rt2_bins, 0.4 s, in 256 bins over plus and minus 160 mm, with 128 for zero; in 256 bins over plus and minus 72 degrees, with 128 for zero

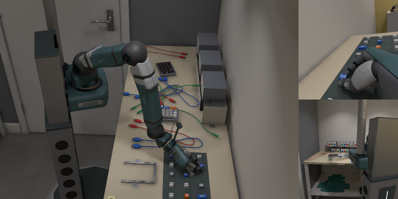R 462 -468 15, 81 -14 -57, -18 -98 0, 4, tips 16 33 125, 16 60 126, 6 44 68. Base. Camera -10 -1475 1184, 19 78 -60, 97 -24 0

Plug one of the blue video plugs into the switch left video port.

0 128 128 128 128 128 128 239 128 122 129 127 134 129 128 128 128 128 128 128
